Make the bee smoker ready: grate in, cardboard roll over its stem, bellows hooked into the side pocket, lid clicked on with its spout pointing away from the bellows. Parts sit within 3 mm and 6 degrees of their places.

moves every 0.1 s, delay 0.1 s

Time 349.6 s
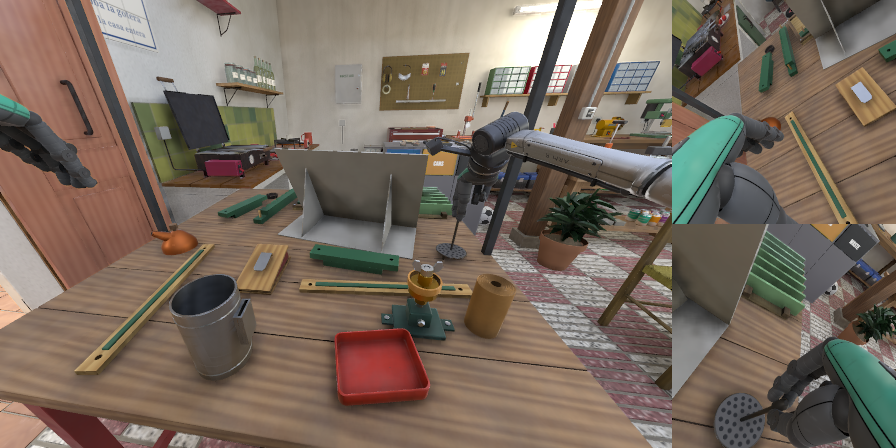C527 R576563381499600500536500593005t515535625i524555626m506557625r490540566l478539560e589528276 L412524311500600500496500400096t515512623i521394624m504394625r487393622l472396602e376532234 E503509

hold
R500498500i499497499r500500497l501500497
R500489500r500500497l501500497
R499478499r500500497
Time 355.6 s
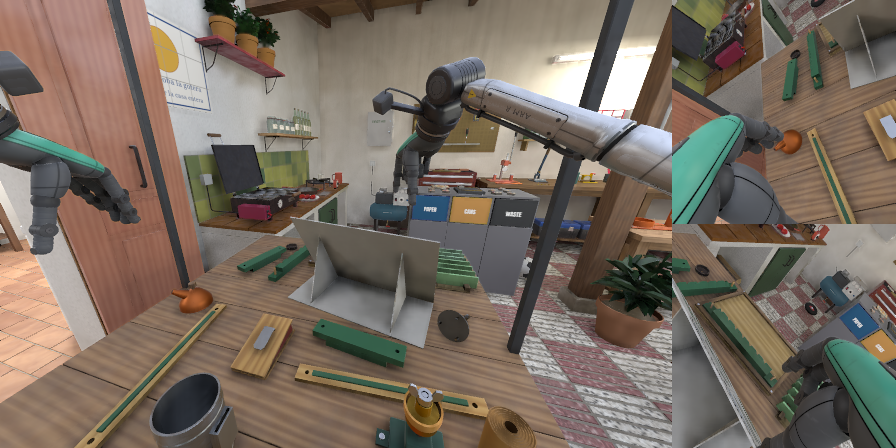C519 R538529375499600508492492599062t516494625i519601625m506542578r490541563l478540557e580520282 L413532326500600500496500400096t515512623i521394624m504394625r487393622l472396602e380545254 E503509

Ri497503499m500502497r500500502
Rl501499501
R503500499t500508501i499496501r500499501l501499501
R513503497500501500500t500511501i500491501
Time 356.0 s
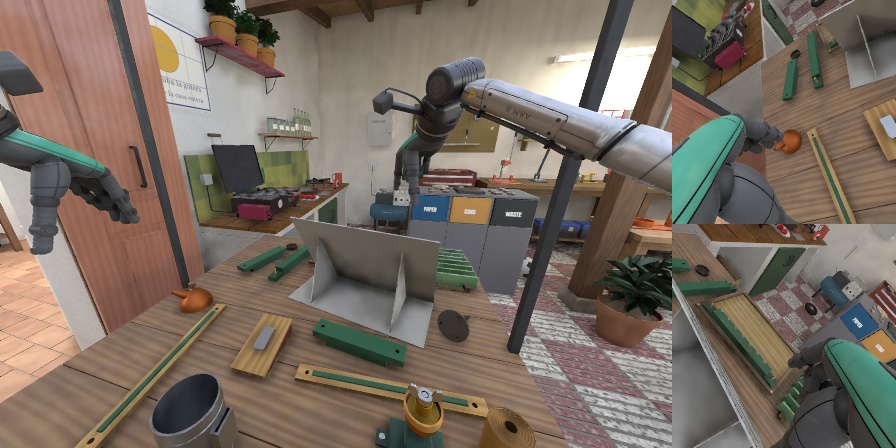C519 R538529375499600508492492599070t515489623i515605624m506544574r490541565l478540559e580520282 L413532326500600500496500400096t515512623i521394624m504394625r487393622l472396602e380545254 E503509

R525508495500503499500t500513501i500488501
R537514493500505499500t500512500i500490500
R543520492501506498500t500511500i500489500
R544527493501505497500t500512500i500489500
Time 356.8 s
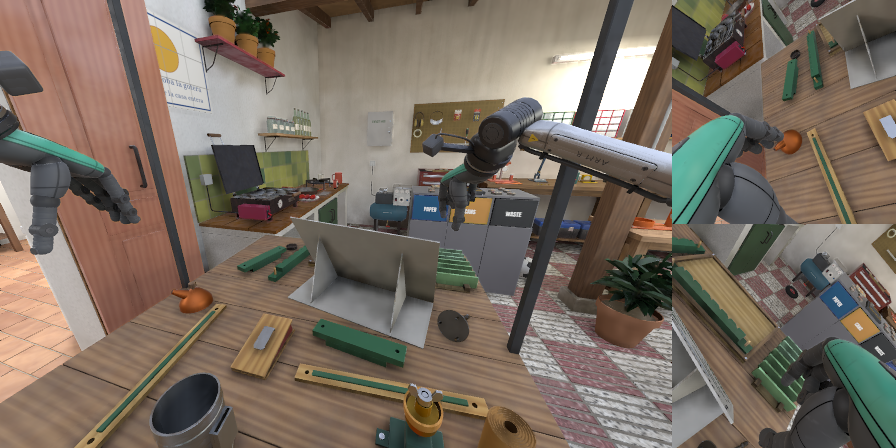C519 R567547372507599510503489599030t515516625i515578626m506544574r490540566l479539559e604532272 L413532326500600500496500400096t515512623i521394624m504394625r487393622l472396602e380545254 E503509

R530545501501499494500t500503500i500496500
R526547502501498493500i500496499
R523549503501496492500t500501500i500498500m500501500
R519549505501494492500t500502500i500498500m500501500
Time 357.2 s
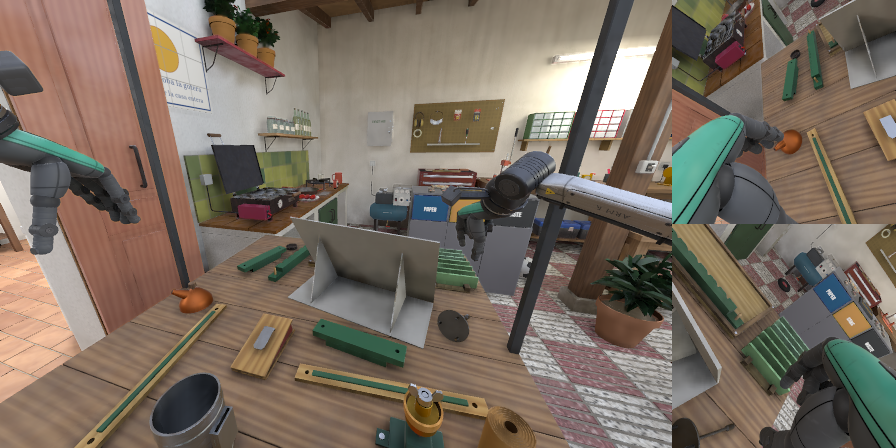C519 R579566373516598512500488599025t515518625i515574625m506543574r490540566l479539559e610540267 L413532326500600500496500400096t515512623i521394624m504394625r487393622l472396602e380545254 E503509

R517550506500493491500t500506499i500494499m500500499r500501499l500500499
R514551507500491490500t500501500i499500500m500500501r500501500l500500501
R510551509499488489500i500502500m500500501l500500501
R507547510498487488500r500500501
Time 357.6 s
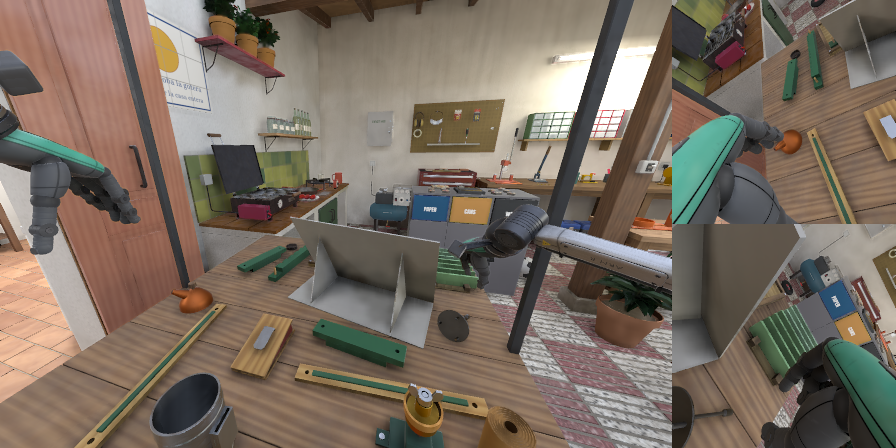C519 R586588376528595515487488598022t515521624i515573625m506543574r490541566l479539559e612547267 L413532326500600500496500400096t515512623i521394624m504394625r487393622l472396602e380545254 E503509

R503541510498486488500e493509508
R501535509497487489500
R499527507497488491500
R498519505498491493500
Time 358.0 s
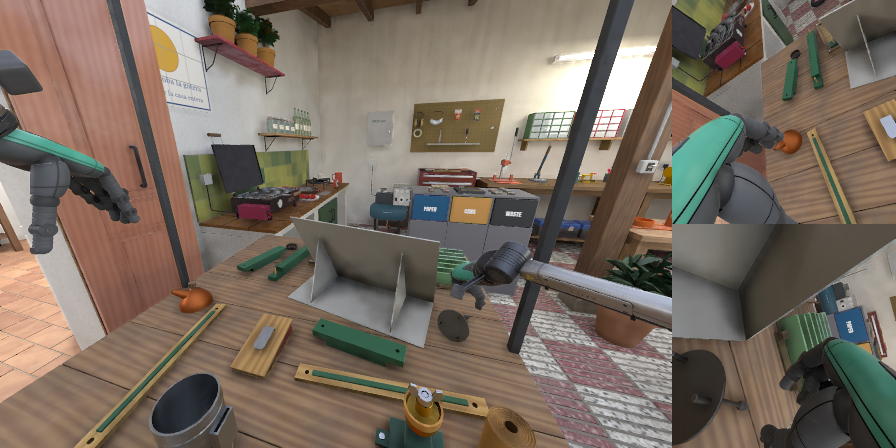C519 R588604380540590518467496594024t515519625i515574625m506543575r490541566l479539560e608550271 L413532325500600500496500400096t515512623i521394624m504394625r487393622l472396602e380545254 E503509

R499510504499494496500
hold
R500500500
hold
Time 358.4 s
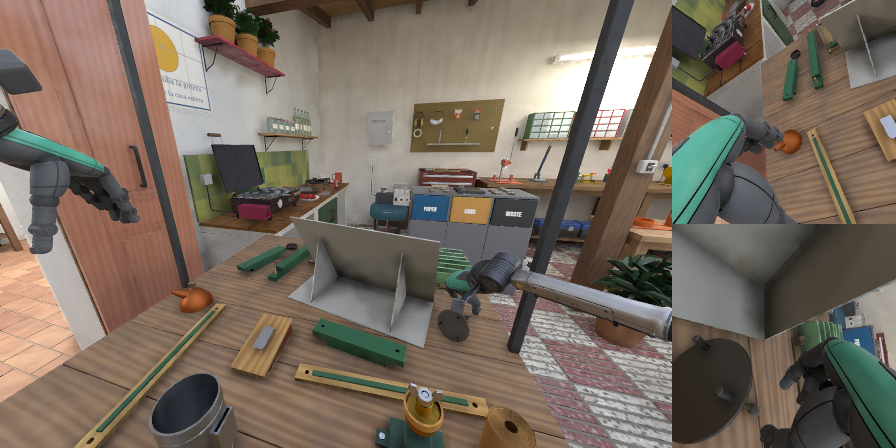C519 R588608381544588520460500591024t515519625i515574625m506543575r490541566l479539560e607551272 L413532326500600500496500400096t515512623i521394624m504394625r487393622l472396602e380545254 E503509

hold
R502508500500502500500t500506500i500496500
R504516501500503500500
R505517501t500506500i500496500e497503502
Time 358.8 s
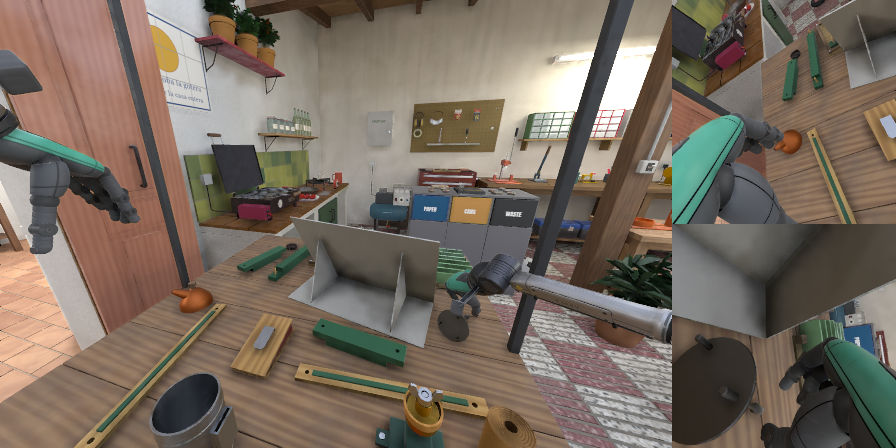C519 R589612381544588519462500592019t515524625i515572625m506543575r490541566l479539560e606553273 L413532326500600500496500400096t515512623i521394624m504394625r487393622l472396602e380545254 E503509

R505512501500501500500t500505500i500496500
R504510501i500496500
R503510501i500496500
R502506501t500503499m500500499r500500499l500500499
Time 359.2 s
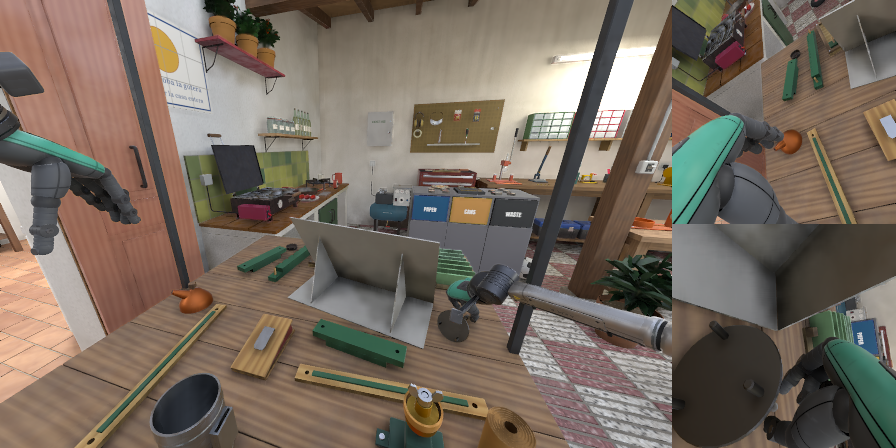C519 R590617382544588518463500593012t515528625i516567625m506543575r490541566l479539560e605554273 L413532326500600500496500400096t515512623i521394624m504394625r487393622l472396602e380545254 E503509

Rt500508498i500494499m500500497r500500497l500500498
Rt500501500i499500500m500501500r500499500l501500500
Rt499497500i499500500m500500501r500500501
Rl500500501
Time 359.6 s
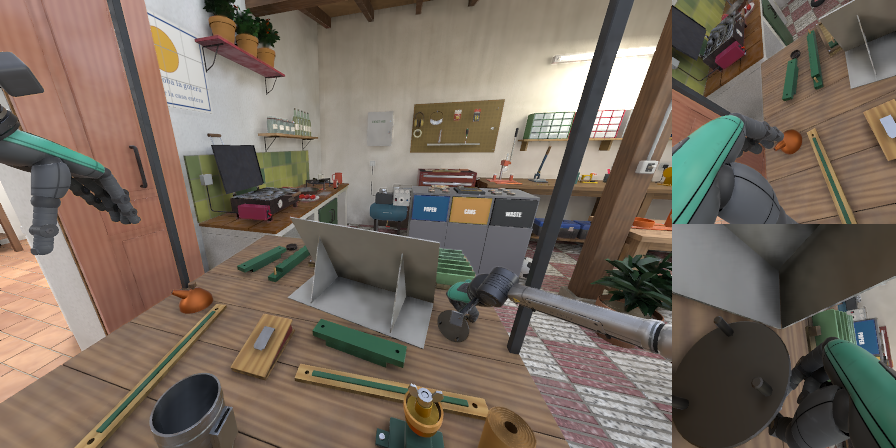C519 R590617382544588518462500593009t515531624i515565625m506544574r490540566l479539559e605554273 L413532326500600500496500400096t515512623i521394624m504394625r487393622l472396602e380545254 E503509

R500500500t500497500
R500501500
R500502500
hold
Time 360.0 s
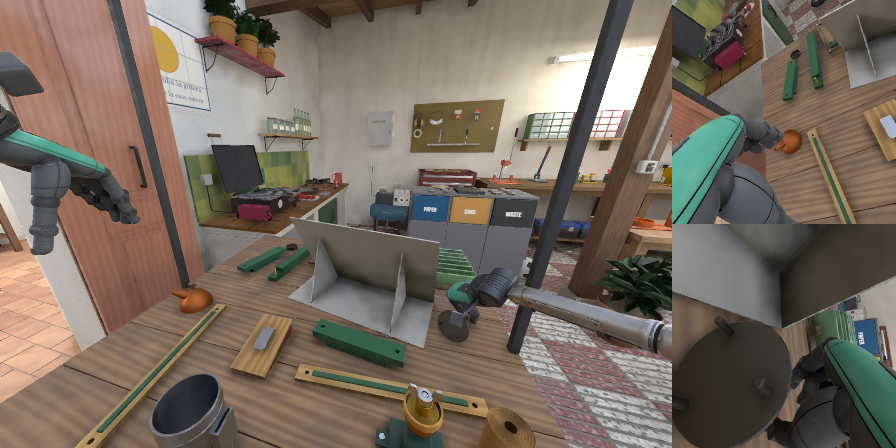C519 R590618382544588518462500593011t515528624i515565625m506543574r490540566l478539560e605554273 L413532326500600500496500400096t515512623i521394624m504394625r487393622l472396602e380545254 E503509

R500501500
R500501500
R500502499
R501502499
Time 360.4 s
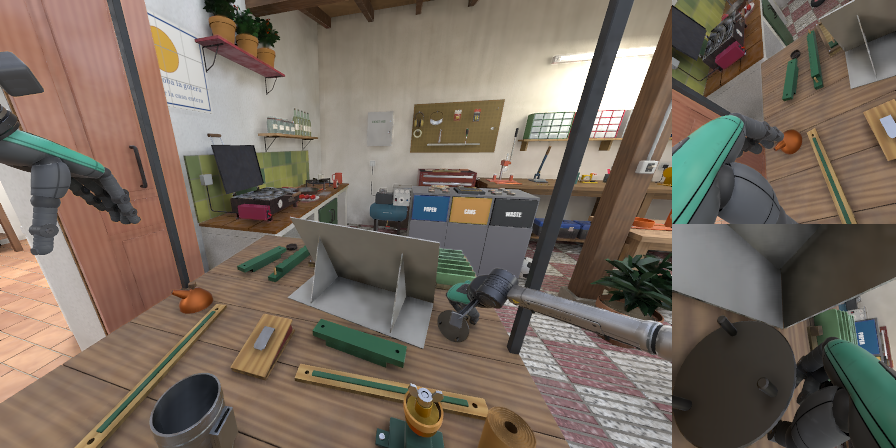C519 R590618382544588518462500593011t515528624i515565625m506543574r490540566l478539560e605555274 L413532326500600500496500400096t515512623i521394624m504394625r487393622l472396602e380545254 E503509

hold
R500501500
R500501500
R500502500
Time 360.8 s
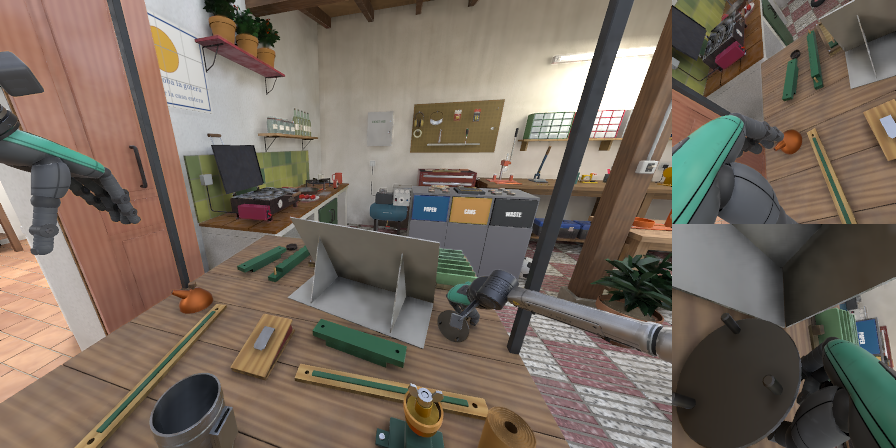C519 R591619382544588518462500593011t515528624i515565625m506543574r490540566l478539560e605555274 L413532326500600500496500400096t515512623i521394624m504394625r487393622l472396602e380545254 E503509

R500502500
R500500500t501505499i501495499m500500499r500500499l501500499
Rt501508498i501492498m500500497r500500497l501500497
Rm500500497
Rm500500497r500500497l501500497
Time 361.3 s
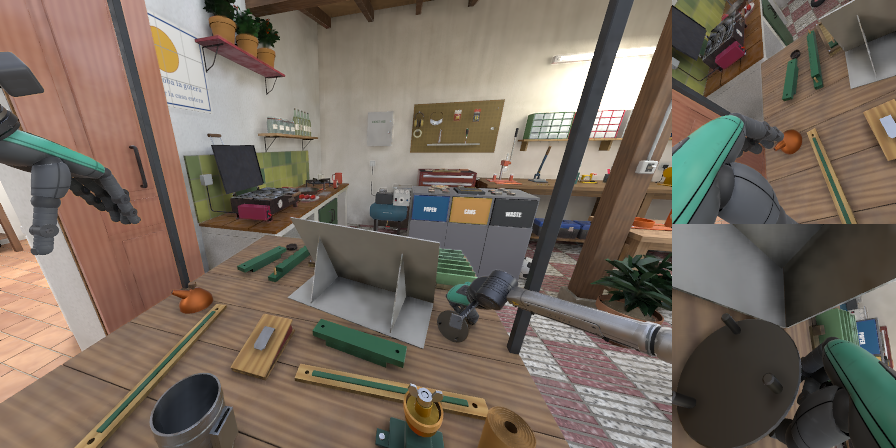C519 R591619382544588518462500593002t516534622i516559624m506543571r490540563l479539557e605555274 L413532326500600500496500400096t515512623i521394624m504394625r487393622l472396602e380545254 E503509

R500499499m500500497r500500497
Rt500502500m500500497r500500497l500500498
Rt500499501i500501501m500500497r500500497l500500498
Rt500498501i500502501m500500497r500501498l500501498
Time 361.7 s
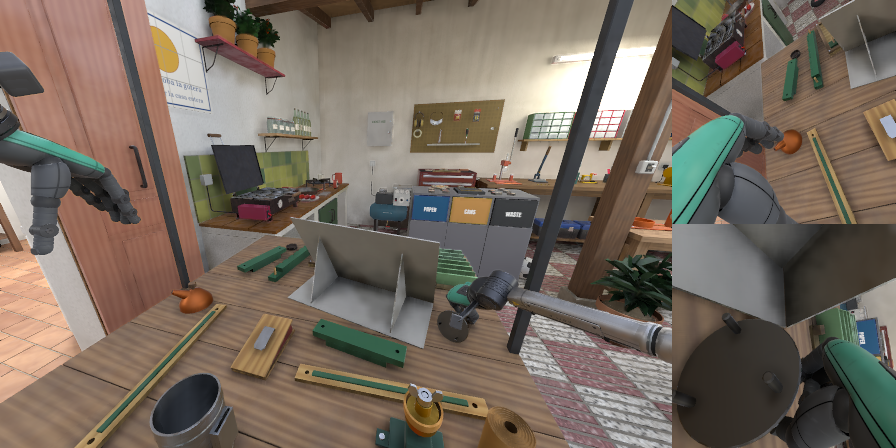C519 R591619382544588518463500593002t516534623i516559624m507544568r490540560l479539554e605555273 L413532326500600500496500400096t515512623i521394624m504394625r487393622l472396602e380545254 E503509

Rt500499501m500500499l500501500
Ri499500500m500500501r499501501
Rt500501500m500500502l500500501
Ri500499500l500500501
Rt500501500m500500501r500500501
Rm500500501
Rt500501500
Ri500499500
Rt500502500i500498500
hold
Rt500502500
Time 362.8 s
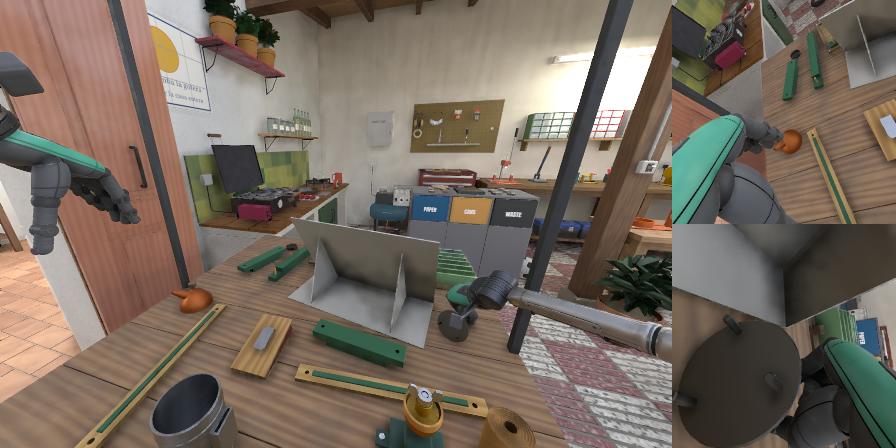C519 R591619382544588518462500593002t515534624i516559625m507543569r490541561l478540555e605555273 L413532326500600500496500400096t515512623i521394624m504394625r487393622l472396602e380545254 E503509

Rt500503499i500497499m500500499
hold
Rr500500499
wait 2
R501494496500501500500
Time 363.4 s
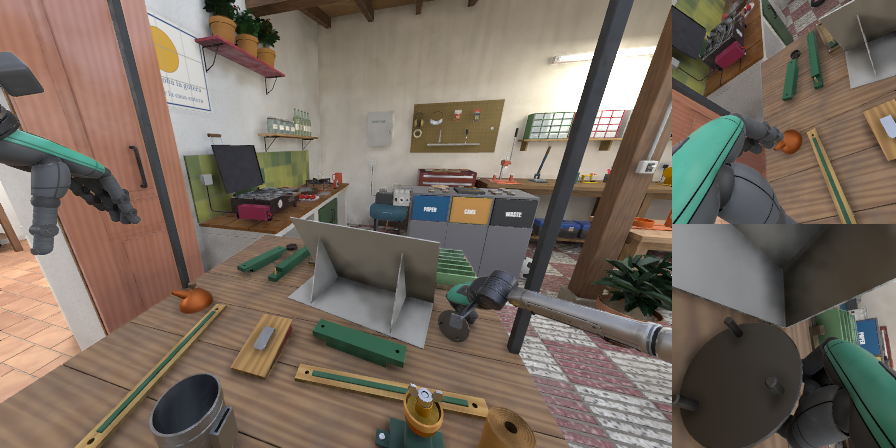C519 R591619382544588518462500593000t515536623i516558625m507543568r490541560l478540555e605555273 L413532326500600500496500400096t515512623i521394624m504394625r487393622l472396602e380545254 E503509

R502488491500502500500
R502482486500504500500
R502480483500504501500
R500478481500505501500i500498500
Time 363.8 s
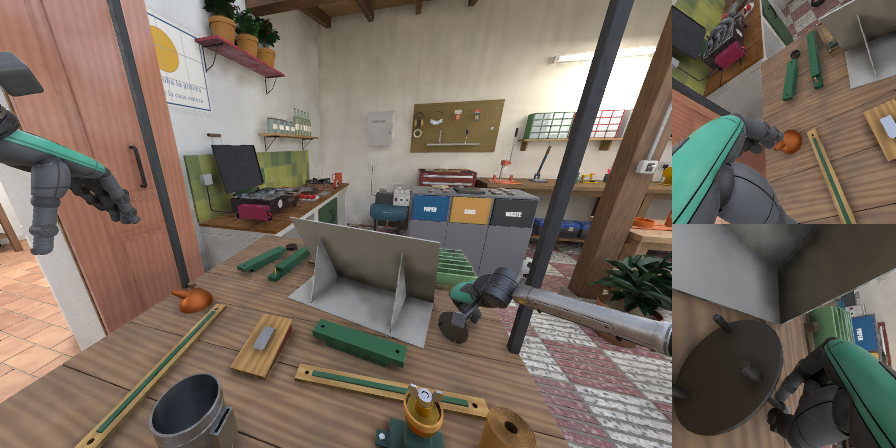C519 R591614378545588517466499594000t515536623i516558624m507543568r490541560l478540555e609552269 L413532326500600500496500400096t515512623i521394624m504394625r487393622l472396602e380545254 E503509

R498477479499505501500
R495478478499505501500t500502500i500498500
R494478478499505501500t500503500i500498499m500501499r500501499l501500499
R491479477499505502500t500498501i500501501m499500507r500499506l501499505
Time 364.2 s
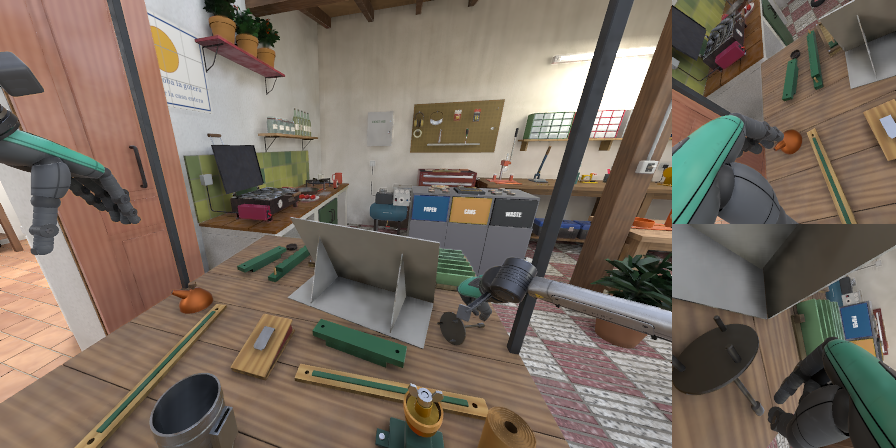C519 R590605369544589513473499596000t515538623i516556624m507543568r490541560l478540555e615549264 L413532326500600500496500400096t515512623i521394624m504394625r487393622l472396602e380545254 E503509

R492483482499504502500t500501501i500499501r500499506
R496492490t500502501i500499501m500500505l500499504
R499498498i500496500
Rt500504500i501496500
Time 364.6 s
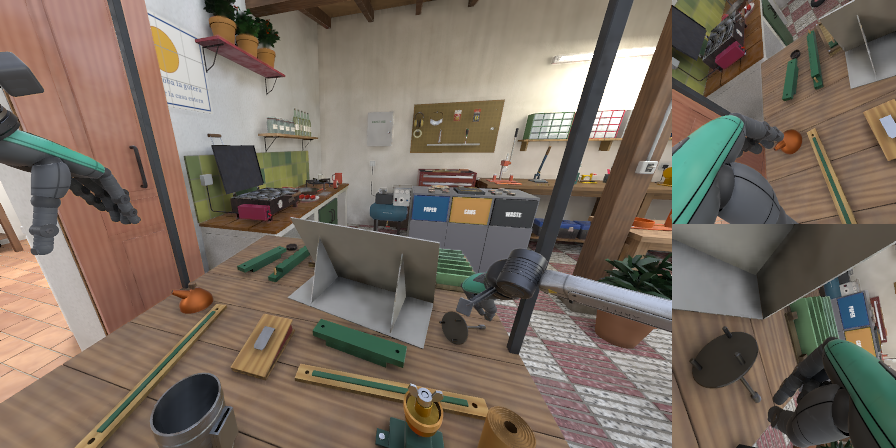C519 R588599363543590511477500597000t515539624i516555625m506543574r490540566l479539560e616547261 L413532326500600500496500400096t515512623i521394624m504394625r487393622l472396602e380545254 E503509

R500500500t500501500i500498500
R502503503500499499500t500498500i500502500
R505509509501498498500t500492500i499508500
R508514513501497498500t500487500i499513500
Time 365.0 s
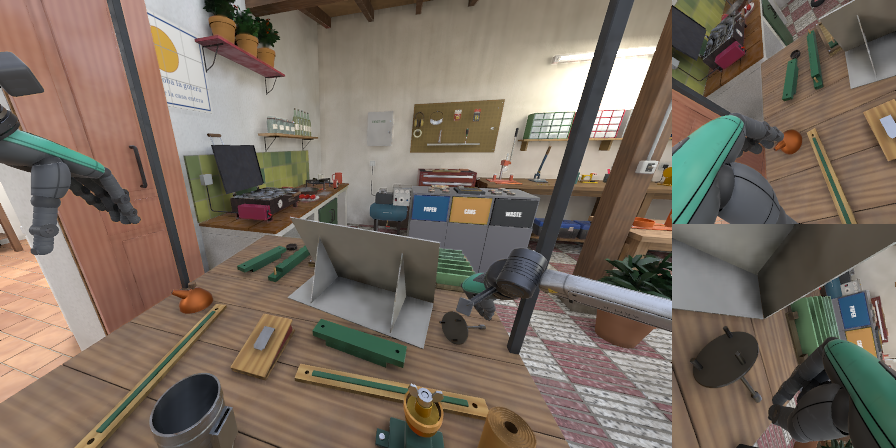C519 R589600364544589511476500597000t515539625i516554626m506543574r490540566l479539560e616548262 L413532326500600500496500400096t515512623i521394624m504394625r487393622l472396602e380545254 E503509

R509516515501497498500t500488500i499513500
R509516514500498498500
R508516512500498497500
R507514509501498498500
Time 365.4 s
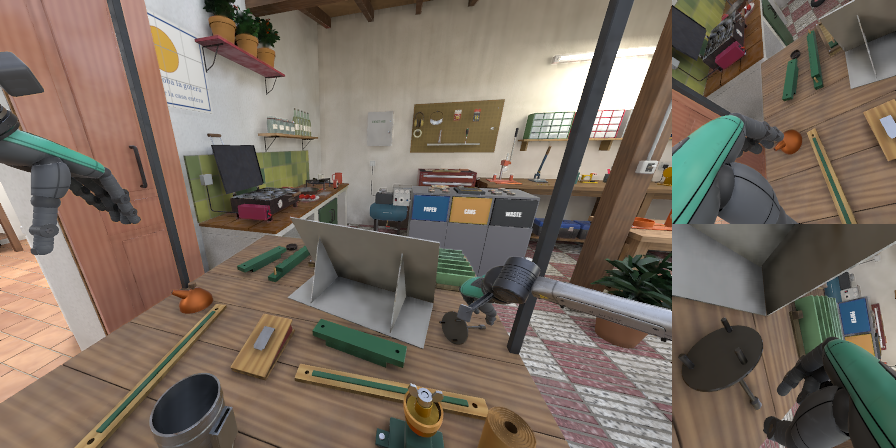C519 R592607370546588513473500596015t515526625i515568626m506544574r490540566l479539560e613550265 L413532326500600500496500400096t515512623i521394624m504394625r487393622l472396602e380545254 E503509

R505511506
R504509503
R503509502
R503509502
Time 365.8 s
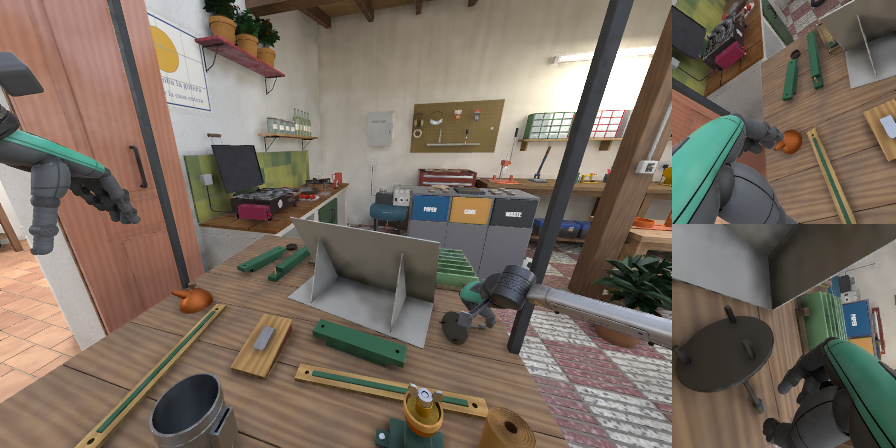C519 R594612372547587514471500596015t515526625i515568626m507544574r490540566l479539560e612552266 L413532326500600500496500400096t515512623i521394624m504394625r487393622l472396602e380545254 E503509

R503509502500499499500
R503510501
R503509500
R502506500
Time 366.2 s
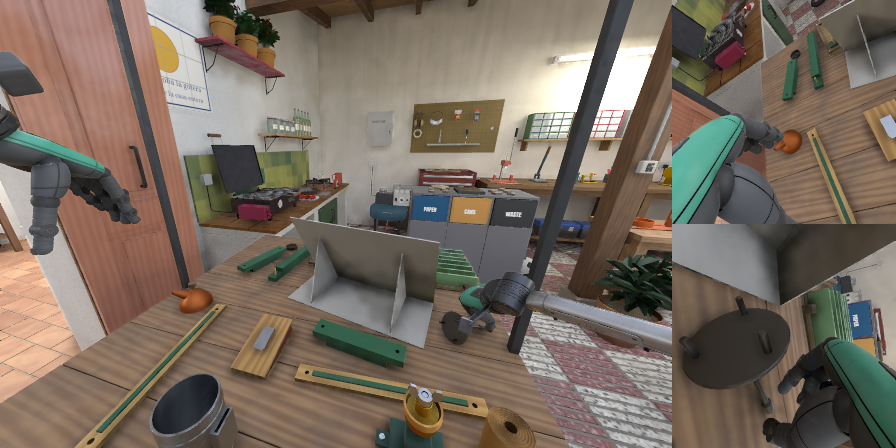C519 R595616373548587514471500596015t515526625i515568626m506544574r490540566l479539560e612553267 L413532326500600500496500400096t515512623i521394624m504394625r487393622l472396602e380545254 E503509

hold
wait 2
R500500500
R500501500
R500502500
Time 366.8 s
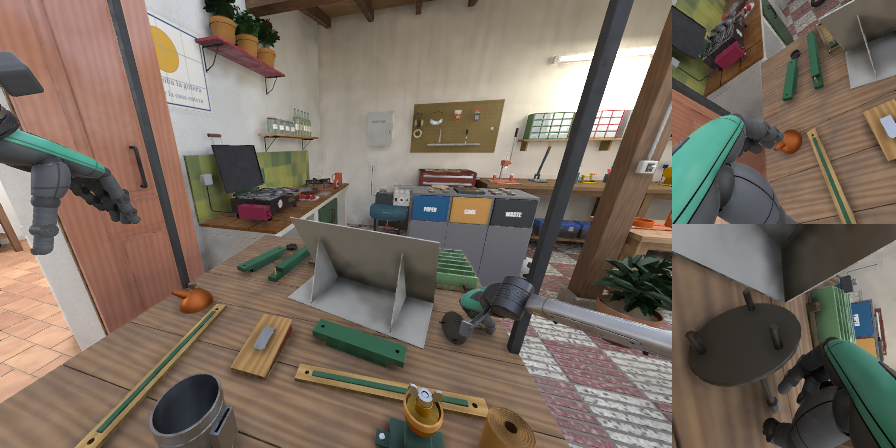C519 R596617373548587515471500596015t515526625i515568626m506544574r490540566l479539560e611554267 L413532326500600500496500400096t515512623i521394624m504394625r487393622l472396602e380545254 E503509

R500502499
R500502499
R500502500
R500502500
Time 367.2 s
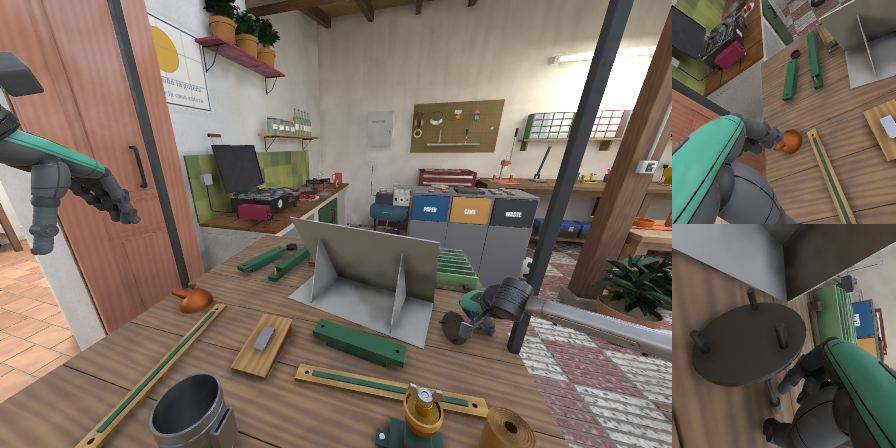C519 R596618373548587515471500596015t515526625i515568626m507544574r490540566l479539560e611554267 L413532326500600500496500400096t515512623i521394624m504394625r487393622l472396602e380545254 E503509

R500502500
hold
R501501500
R501502499
R500500500
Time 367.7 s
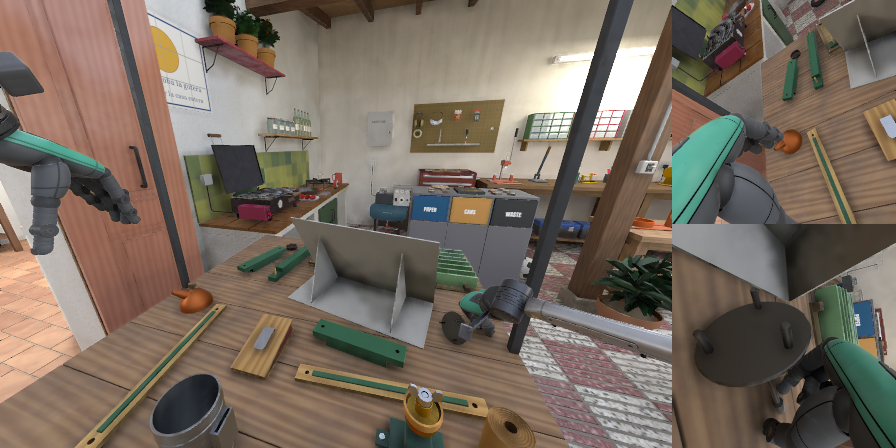C519 R596619373548587515471500596015t515526624i515569626m507544574r490540566l479539560e611554267 L413532326500600500496500400096t515512623i521394624m504394625r487393622l472396602e380545254 E503509

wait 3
Ri499500500
hold
Rt500503500i500497500
Rt500506500i501494500
Ri501494500
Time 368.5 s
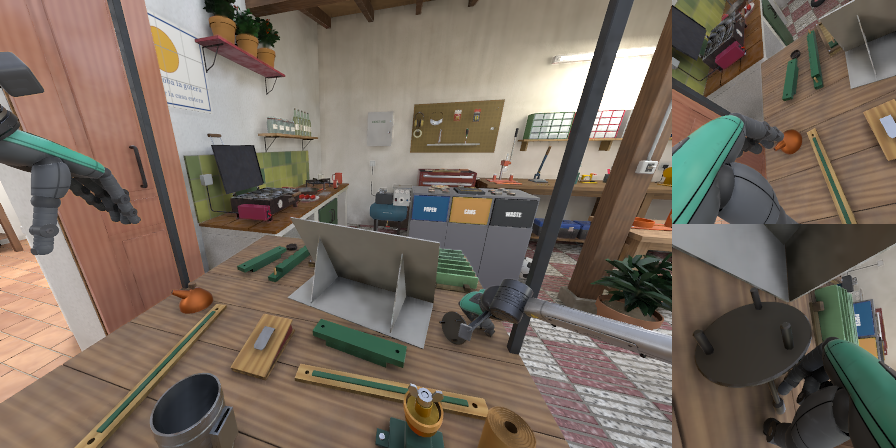C519 R596619373548587515471500596012t515528625i515566626m507543574r490540566l479539560e611554267 L413532326500600500496500400096t515512623i521394624m504394625r487393622l472396602e380545254 E503509

Rt500505500i500494500
R500500499t500505500i501494500
Rt500505500i501493500
Rt500505500i501493500
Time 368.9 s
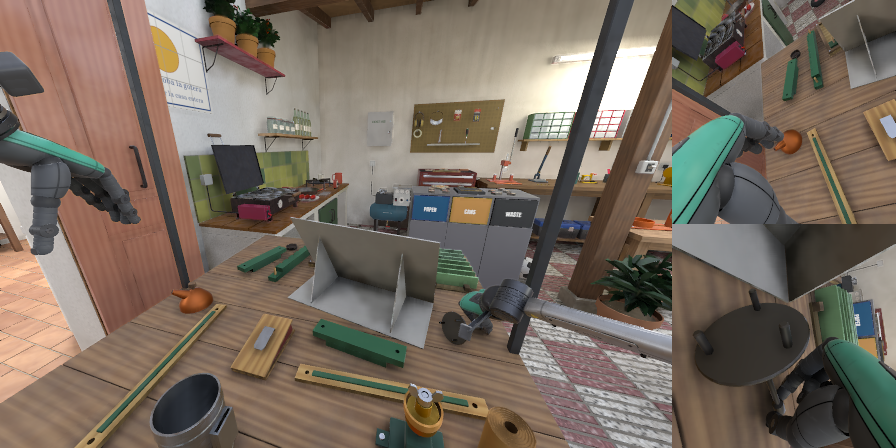C519 R596619373548587515471500596002t515534625i516560626m507543574r490540566l479539560e611554267 L413532326500600500496500400096t515512623i521394624m504394625r487393622l472396602e380545254 E503509

Rt500503500i501494500
Rt500505498i501492497l500500499
Rt501511496i502488495m500500497r500500497l500500497
Rt502516494i503485493l501500497
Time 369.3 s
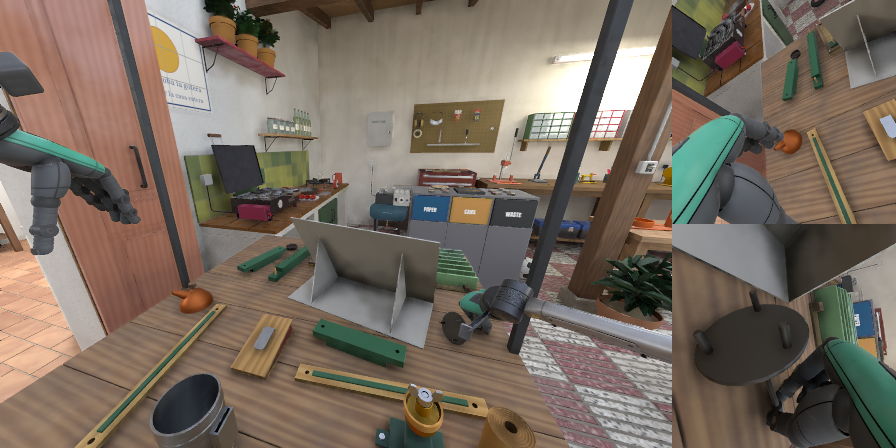C519 R596619373548587515471500596000t515535625i516557626m506544573r490540565l478539559e611554267 L413532326500600500496500400096t515512623i521394624m504394625r487393622l472396602e380545254 E503509

R501500500t501511496i502490496m500500497r500500497l501501497
Rt501511496i502488495m500500497r500500497l501501497
R500500500t501512496i502486495m500500497
Rt501508498i501490497m500500497r500500497l500500498
Rt501506499i501493498m500500497r500501497l500500498
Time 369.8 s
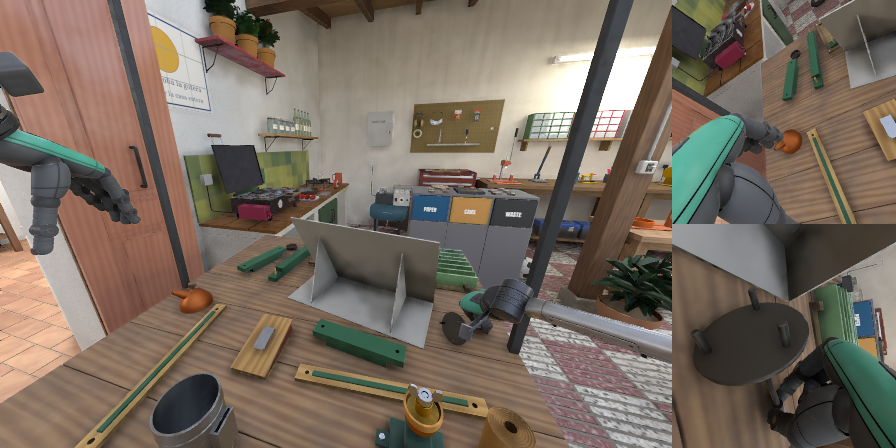C519 R596619373548587515471500596000t515536624i516557626m507544569r490540561l479540555e611554267 L413532326500600500496500400096t515512623i521394624m504394625r487393622l472396602e380545254 E503509

Rm500500497l500501498
Rt501507498i501493498
Rm500501499r500502499
hold
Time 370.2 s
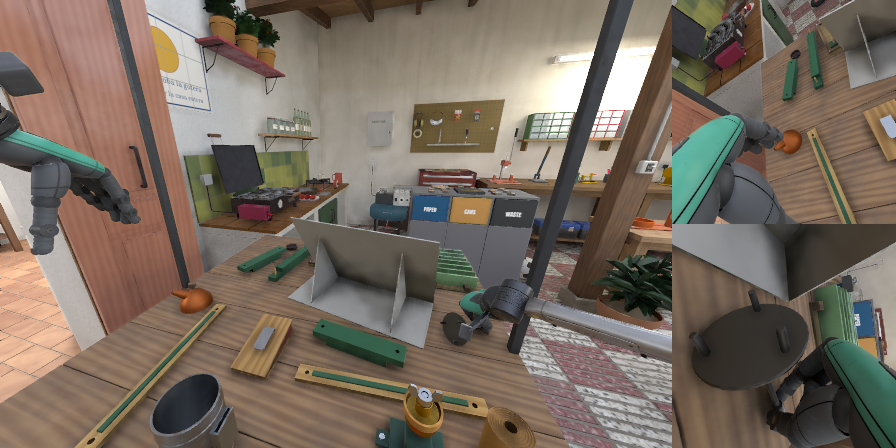C519 R596619373548587515471500596001t515535625i516557626m507544566r490541558l479541552e611554267 L413532326500600500496500400096t515512623i521394624m504394625r487393622l472396602e380545254 E503509

hold
hold
R500494497500501501500
R500487493500502501500
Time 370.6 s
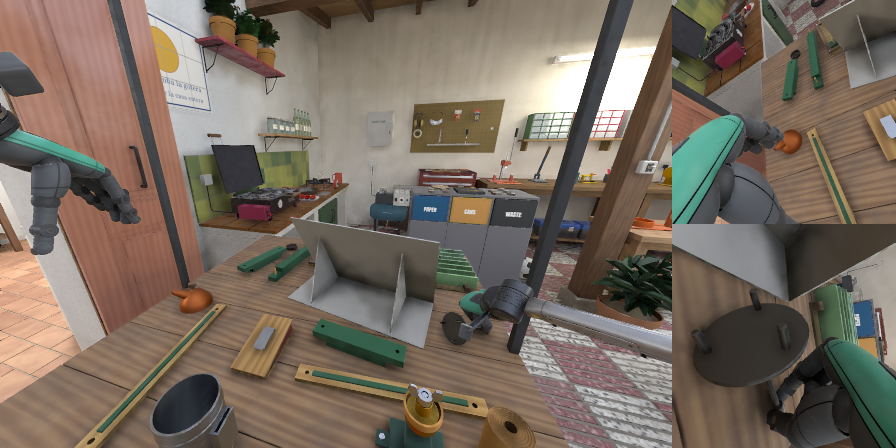C519 R596619373548587514471500596001t515535624i516558626m507545565r490543558l479541552e612554267 L413532326500600500496500400096t515512623i521394624m504394625r487393622l472396602e380545254 E503509

R500480488501503501500
R498477485500504501500
R495475483500504501500
R492474483499504501500t501508497i501491497
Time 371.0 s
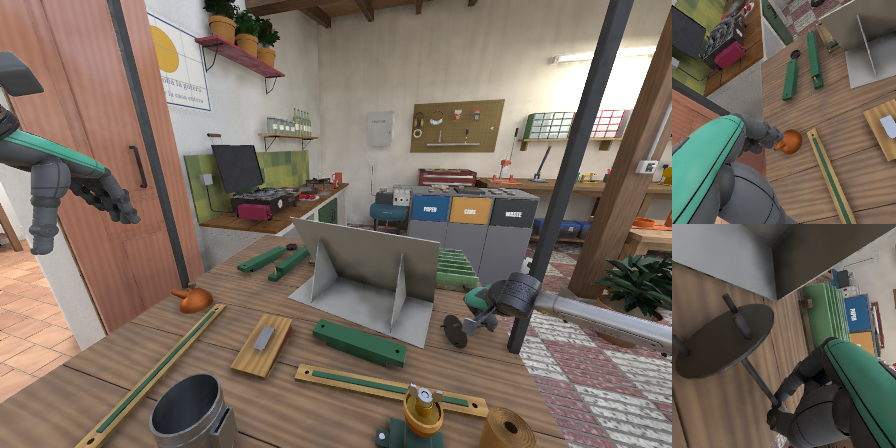C519 R595611368547587513475499597001t515535624i516558626m507545565r490543558l479541552e615551262 L413532326500600500496500400096t515512623i521394624m504394625r487393622l472396602e380545254 E503509

R490475482499504502500t501510497i501490496m500500499r499500499
R488476482499504503500t501511497i502488496m500500498l500501499
R486477482499504503500t501512496i502487496
R484477482499504504500t501514495i502486495r500501499
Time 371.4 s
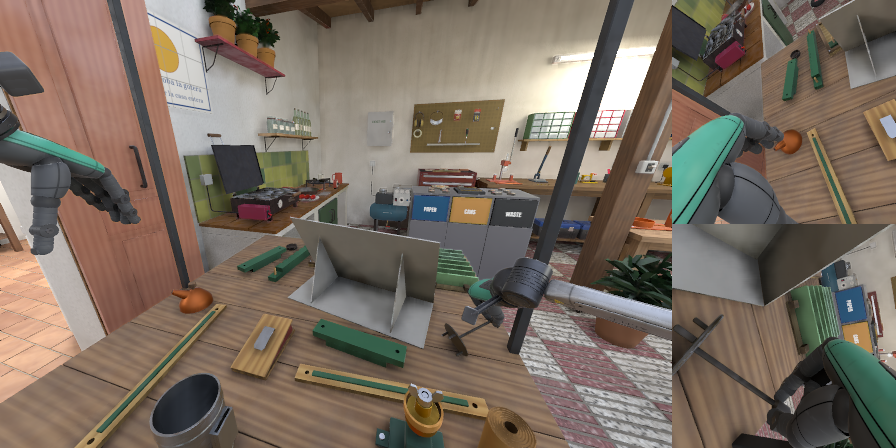C519 R591601360545589510481499598001t515535624i516557626m507545564r490542557l478542552e618548258 L413532326500600500496500400096t515512623i521394624m504394625r487393622l472396602e380545254 E503509

R482480482499504504500t502515495m500500499
R480481483499504505500
R478484483499504505500t501512496i502488495
R477486483499504506500t501511497i502489496
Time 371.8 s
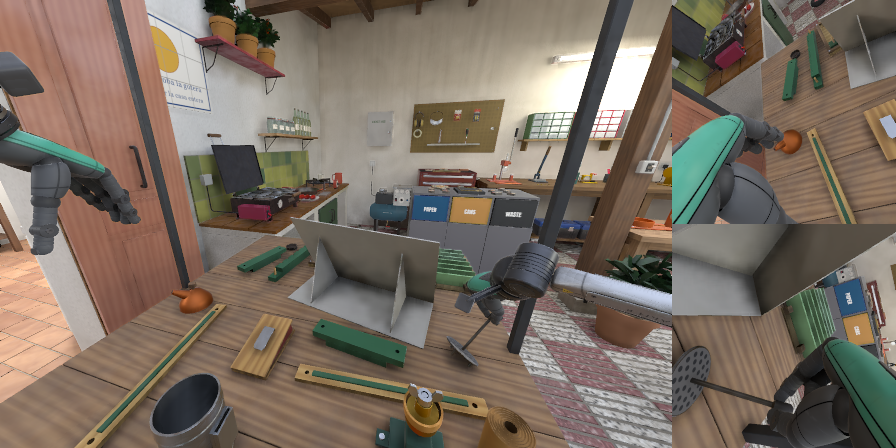C519 R583592353539592506486499599000t515536624i516557626m507545563r490543556l478542551e619546257 L413532326500600500496500400096t515512623i521394624m504394625r487393622l472396602e380545254 E503509

R476489485499504507500t501509497i502491497l500500499
R477492486499504507500t501511496i502489496
R479496487499504506500t502512496i502488496
R481499489499503506500t502514496i502486495
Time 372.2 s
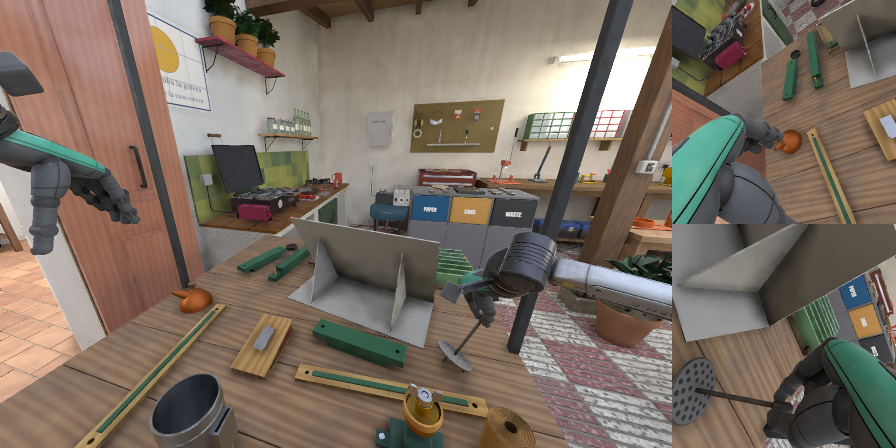C519 R573588346531595504492499600000t515536624i516557626m507545563r490543556l478542551e619545257 L413532326500600500496500400096t515512623i521394624m504394625r487393622l472396602e380545254 E503509

R485501492499502505500t501509497i501490497
R490501495499502504500t501506498i501493498l501500501
R495500497i501493498m500500501r500499501
Rm500500502
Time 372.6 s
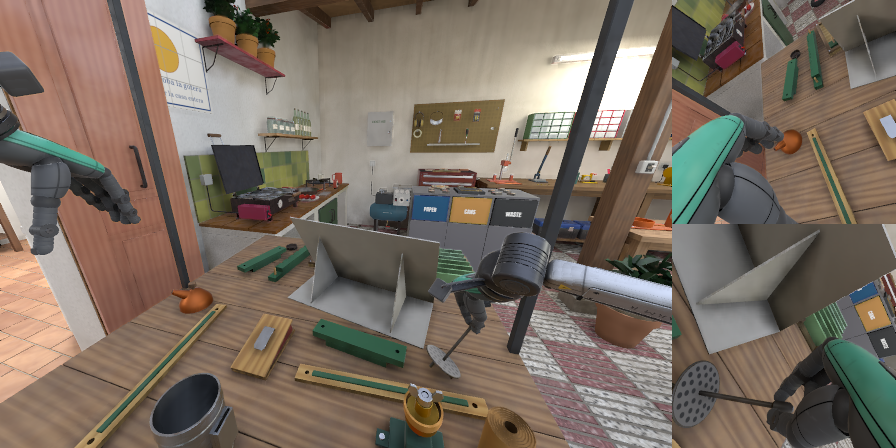C519 R567589343525597501496500600001t516535624i516557626m507545563r490543556l478542551e618545258 L413532326500600500496500400096t515512623i521394624m504394625r487393622l472396602e380545254 E503509

R500499500500500501500l500499501
hold
Rt499503499r500500501
Rt499503499i500496498
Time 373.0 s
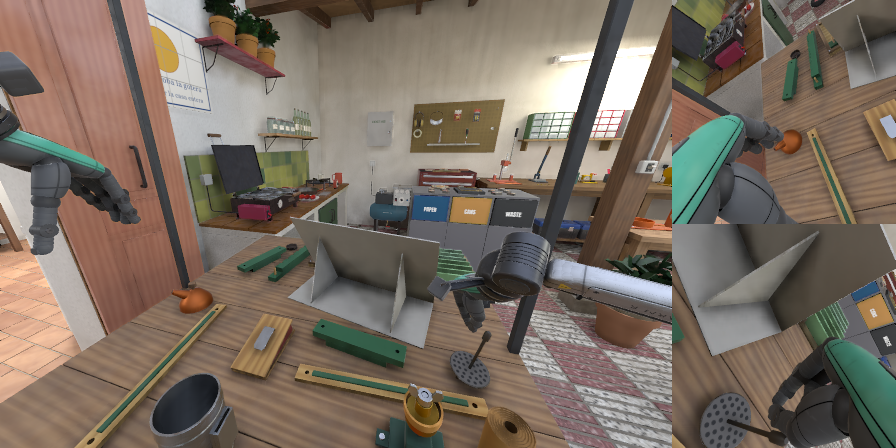C519 R567589343524597501496500600000t516540623i517552624m507545565r490542557l478541552e619545258 L413532326500600500496500400096t515512623i521394624m504394625r487393622l472396602e380545254 E503509

Rt499500502i500499501m499499510r500498509l501498508
hold
Rt499502501i500498501r500499506
R501496500500500503500t500501499
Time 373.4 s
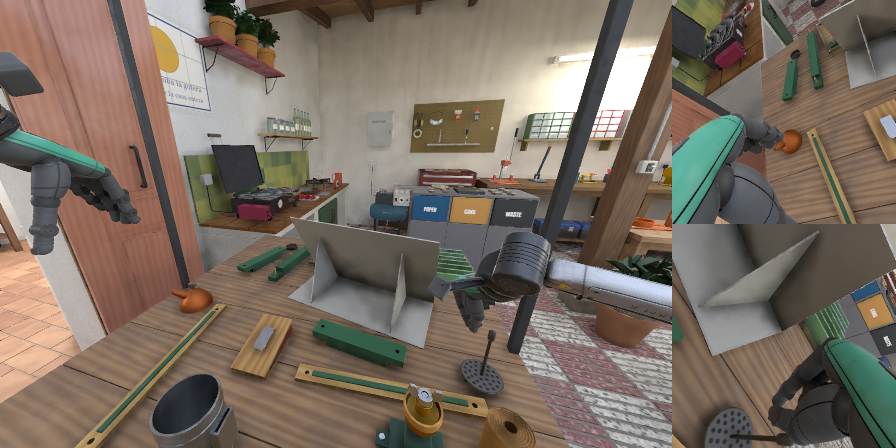C519 R567589343524597501496500600000t515539625i517553626m506544574r490540566l479539559e619545258 L413532326500600500496500400096t515512623i521394624m504394625r487393622l472396602e380545254 E503509

R502493500500500505500t500508497i501492497m500500499r500500499l500500499
Rt501512496i502489496m501500497r500500497l501500497
Rt500506499i500497499
Rt500505499i501500500m500500497r500500497l500501498
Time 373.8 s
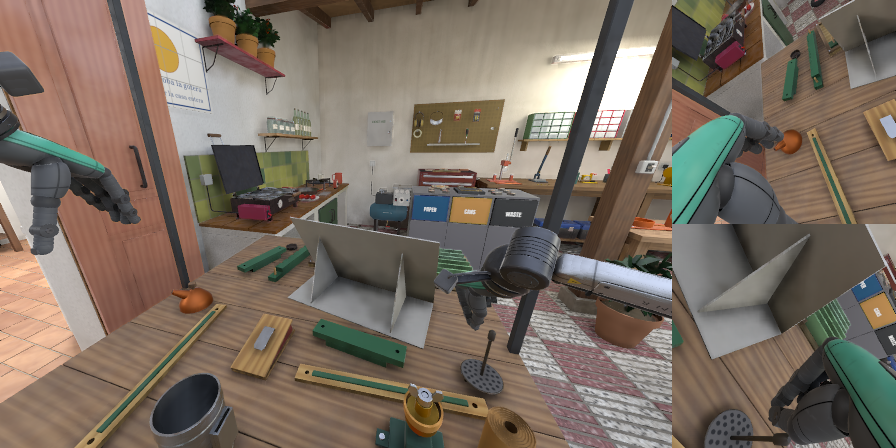C519 R567587343520598501496500600000t515539625i517549625m506544572r490540564l479539558e619545256 L413532326500600500496500400096t515512623i521394624m504394625r487393622l472396602e380545254 E503509

Rt500505499i500501500r500500499
Rt500504499i500501500m500500501r500500501l500500501
Ri500501500r500500502l500500502
Rm500500503r500500502
Ri500502500l500500501
Rr500500501l500500501
hold
Rt501503499r500500501
hold
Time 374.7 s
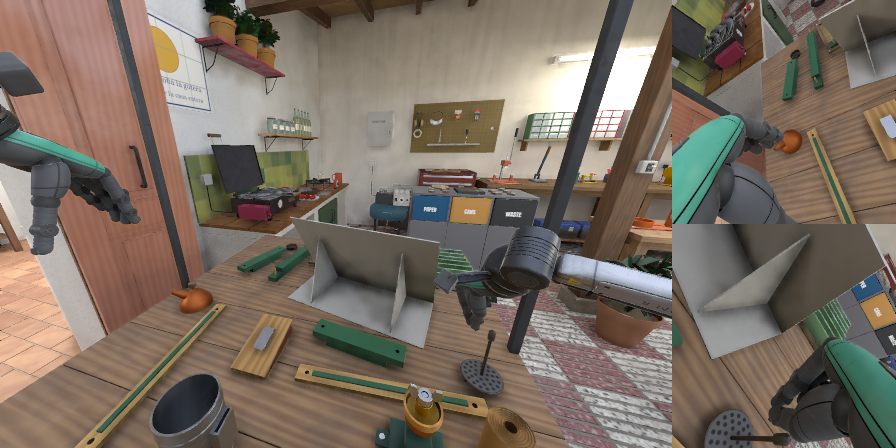C519 R567587343520598501496500600000t515539625i517550625m506544574r490540566l478539559e619545256 L413532326500600500496500400096t515512623i521394624m504394625r487393622l472396602e380545254 E503509

R501496500500500502500t500503499
R502492500500500505500t500504499i500501500
R503490500500500507500
R503489500500500507500
R504489500499500507500
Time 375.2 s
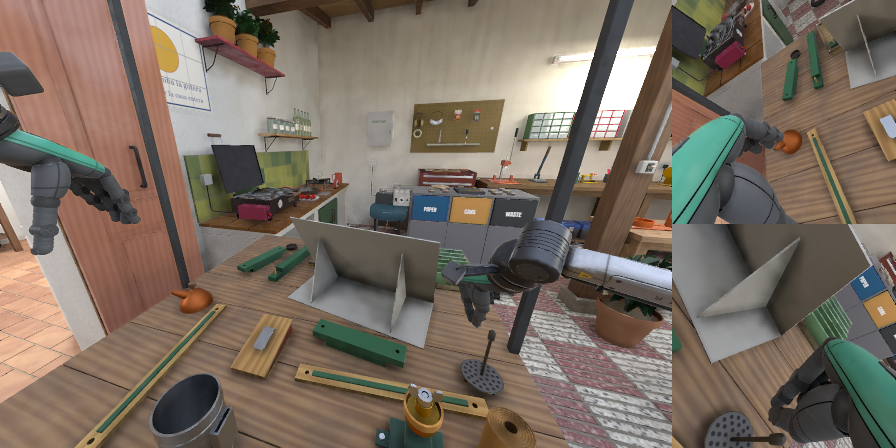C519 R568584343513599501496500600000t515539625i517550625m506544574r490540566l478539559e621545254 L413532326500600500496500400096t515512623i521394624m504394625r487393622l472396602e380545254 E503509

R504489500499500508500t500503499
R503490500500500507500
R503491500500500506500
R502494500500500504500t500504499
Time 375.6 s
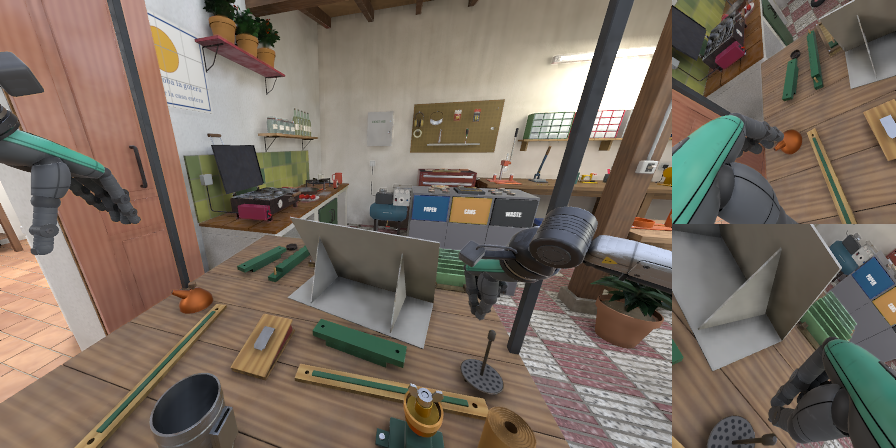C519 R569580343503600500496500600000t515538625i518550625m506544574r490540566l478539559e622545252 L413532326500600500496500400096t515512623i521394624m504394625r487393622l472396602e380545254 E503509

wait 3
Rt500503499
Ri500502500
hold
Rt500498500i499508502m500500503
Rt500484502i499526504m499500518
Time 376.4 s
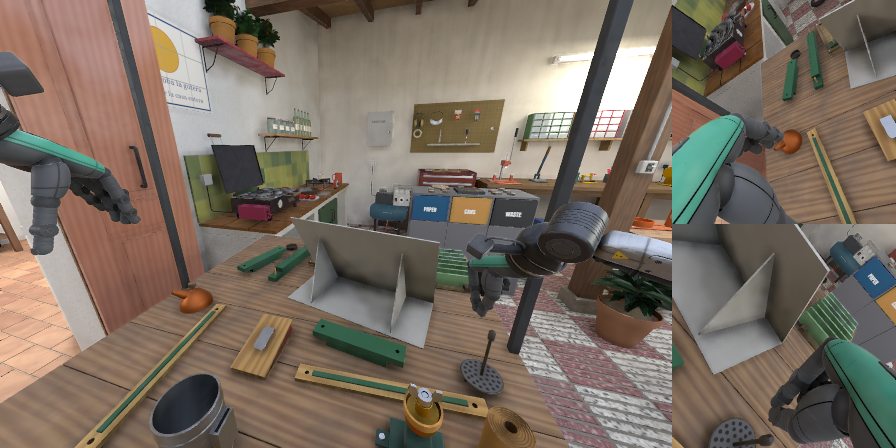C519 R569579343500600500496500600000t514538625i518550625m506544574r490540566l478539559e622545251 L413532326500600500496500400096t515512623i521394624m504394625r487393622l472396602e380545254 E503509

Rt499468502i502543502m498525543
Rt501458499i506542498m500550545
Rt501465496i506531495m501558528
Rt501479496i504517496m502538508
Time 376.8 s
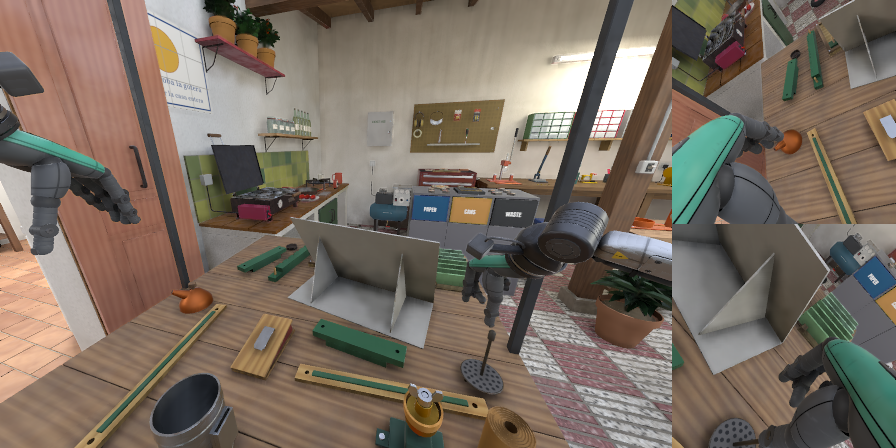C519 R569579343500600500496500600071t515501626i521594628m505579623r490540566l478539559e622545251 L413532326500600500496500400096t515512623i521394624m504394625r487393622l472396602e380545254 E503509

Ri502509497m501517499
Rm500505499
R500499499
Rt500501500
